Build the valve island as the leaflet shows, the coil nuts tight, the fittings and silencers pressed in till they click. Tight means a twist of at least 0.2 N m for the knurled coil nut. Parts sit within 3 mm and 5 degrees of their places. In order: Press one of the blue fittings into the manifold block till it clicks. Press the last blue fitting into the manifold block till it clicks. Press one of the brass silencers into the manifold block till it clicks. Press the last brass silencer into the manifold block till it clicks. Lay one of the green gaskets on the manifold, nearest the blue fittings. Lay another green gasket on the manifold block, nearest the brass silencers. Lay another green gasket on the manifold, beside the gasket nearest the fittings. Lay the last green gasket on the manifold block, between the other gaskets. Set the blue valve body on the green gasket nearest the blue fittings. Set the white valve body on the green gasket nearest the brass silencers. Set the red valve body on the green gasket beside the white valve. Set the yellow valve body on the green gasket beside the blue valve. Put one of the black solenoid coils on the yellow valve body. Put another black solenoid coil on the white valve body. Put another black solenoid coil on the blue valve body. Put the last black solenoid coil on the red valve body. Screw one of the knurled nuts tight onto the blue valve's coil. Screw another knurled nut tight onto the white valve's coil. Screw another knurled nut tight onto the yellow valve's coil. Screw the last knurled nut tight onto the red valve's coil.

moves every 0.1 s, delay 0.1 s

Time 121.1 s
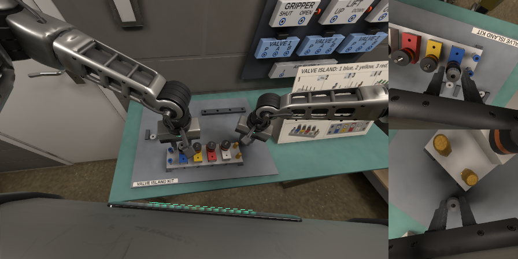C557 R552623314500600500409500542024e608534284 L489602298500600500406500465035e424519310 E504557

L500500500500441500500e498504500
L500500500500441500500
L500500500500441500500
L500500500500441500500
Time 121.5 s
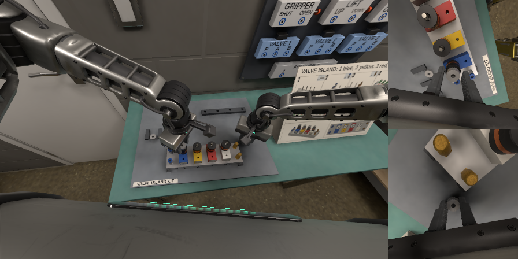C557 R552623314500600500409500542024e608534284 L489602298500600500458500409035e423521310 E504557

L500500500500440500500e498503500
L500500500500440500500
L500501500500441500500
L500501500500441500500
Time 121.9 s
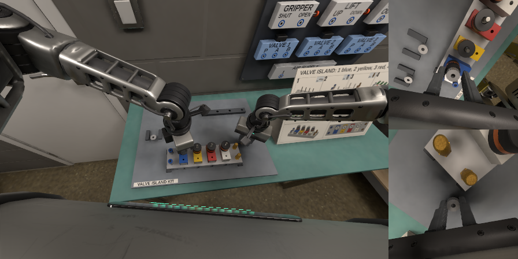C557 R552624314500600500409500542024e608535284 L489604298500600499555500416035e421526310 E504557

L500500500500441500500e498507500
L500500500500441500500
L500499500500441500500
L500499500500441500500e499506499
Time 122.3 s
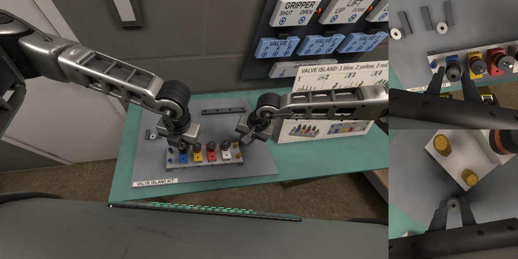C557 R552623314500600500409500542024e608534284 L489602298500600500600500491035e420528310 E504557

L500501500500440500500
L500500500500440500500
L500500500500441500500e499507499
L500500500500445500500
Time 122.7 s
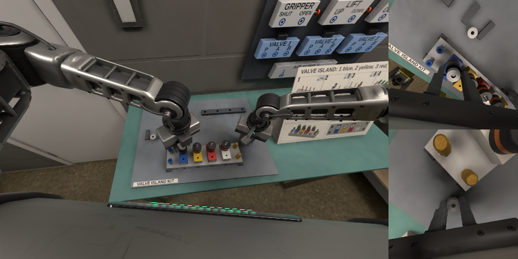C557 R552623314500600500409500542024e608535284 L489602298500600500577500564035e419531309 E504557

L500500500500466500500
L500500500500488500500
hold
hold
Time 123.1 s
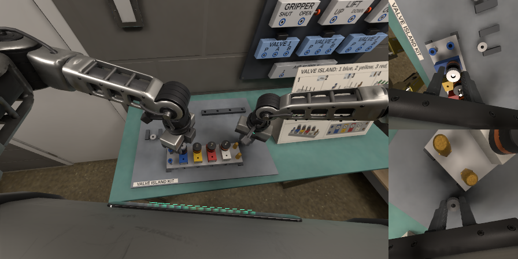C557 R552623314500600500409500542024e608535284 L489603298500600500544500590035e419533309 E504557

L500500500500525500465
L500500500500550500500e503492501
L500500500500559501500
L500500500500559500500
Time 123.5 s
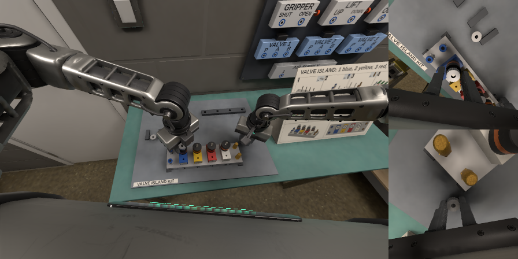C557 R552624314500600500409500542024e608535284 L489603298500600500580500559035e419532309 E504557

L500501500500559500500e502490502
L500500500500559500500
L500500500500559500500
L500500500500560500500
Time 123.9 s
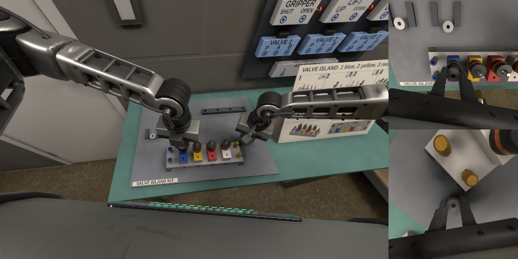C557 R552622314500600500409500542024e608534283 L489601298500600500597500475024e421526310 E504557

L500500500500560500500e503492501
L500500500500559500500
L500500500500559500500
L500500500500559500500e502491501
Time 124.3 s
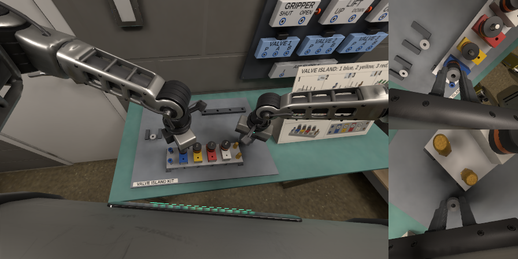C557 R552623314500600500409500542024e608534284 L489602298500600500540500409024e422524310 E504557

L500500500500560500500
L500500500500560500500
L500500499500559500500
L500500499500559500500
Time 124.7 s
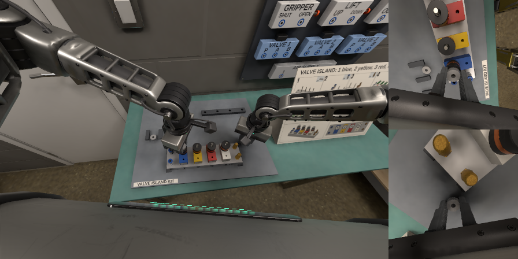C557 R552624314500600500409500542024e608535284 L489603298500600500444500417024e423522310 E504557

L500500499500560500500e503493500
L500500499500560500500
L500500499500559500500
L500500499500559500500e502494500
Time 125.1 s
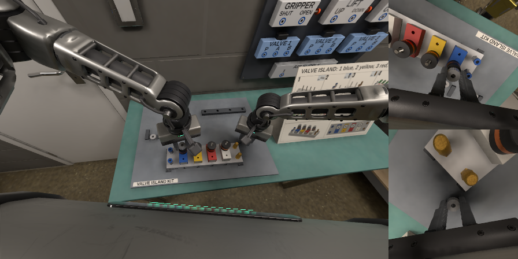C557 R552623314500600500409500542024e608534284 L489602298500600500402500481024e424519310 E504557

L500500499500559500500
L500500499500560500500
L500500499500560500500e503494500
L500500500500551500510
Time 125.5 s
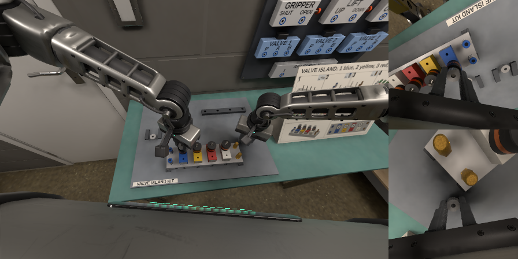C557 R552623314500600500409500542024e608534284 L489602298500600500432500573024e425516310 E504557

L500500500500509500500
L500500500500465500500
L499500500500445500500e498503500
L499500500500441500500
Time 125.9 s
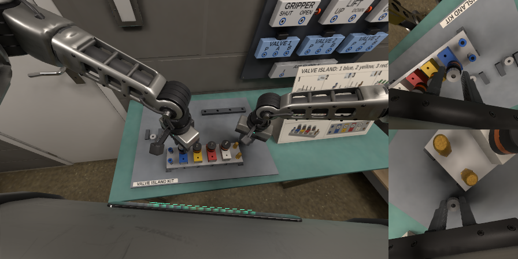C557 R552623314500600500409500542024e608534284 L489602298500600500421500561034e425516310 E504557

L500500500500440500500
L500500500500440500500
L500500500500441500500e498504500
L500500500500441500500
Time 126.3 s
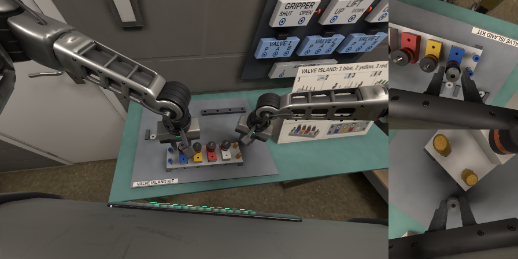C557 R552623314500600500409500542024e608535284 L489602298500600500406500465034e424519310 E504557

L500500500500441500500
L500501500500441500500e497505500
L500500500500441499500
L501500500500440499500
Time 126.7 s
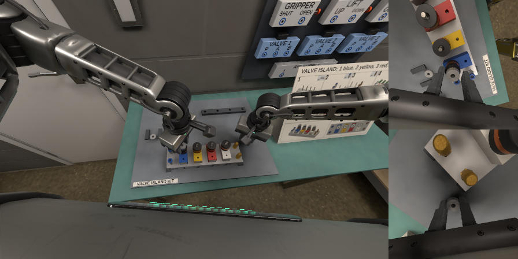C557 R552623314500600500409500542024e608534284 L489602298500600500458500409034e423521310 E504557

L500500500500440500500e498504500
L500500500500441500500
L500500500500441500500
L500500500500441500500
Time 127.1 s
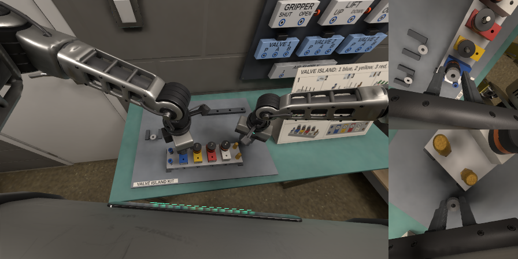C557 R552624314500600500409500542024e608535284 L489603298500600500555500416034e421525310 E504557

L500500500500441500500e499506500
L500500500500441500500
L500500500500440500500
L500500500500440500500e498508499
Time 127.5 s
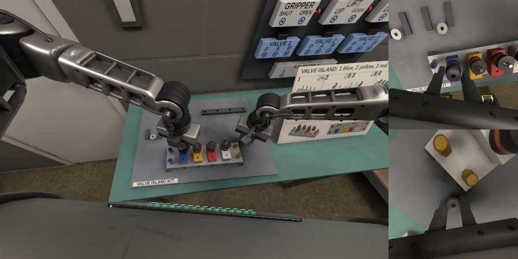C557 R552623314500600500409500542024e608534284 L489602298500600500600500491034e420528310 E504557

L500501500500441500500
L500500501500441500500e498507499
L500500500500441500500
L500500500500449500466
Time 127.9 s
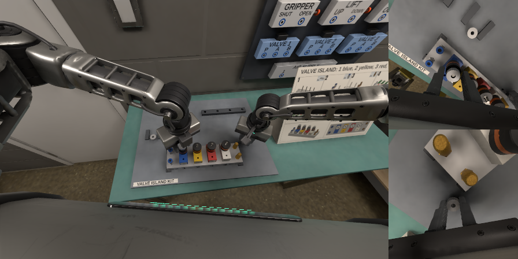C557 R552623314500600500409500542024e608535284 L489603298500600500569500572034e420532309 E504557

L500500500500490500500e501500500
L500500500500535500500
L500500500500556500500
L500500500500559500500e503489502
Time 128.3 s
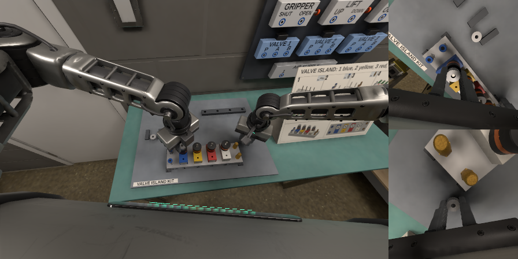C557 R552623314500600500409500542024e608535284 L489603298500600500587500550025e420531309 E504557

Re500501500 L500500500500559500500
L500500500500560500500
L500500500500560500500
L500500500500559500500
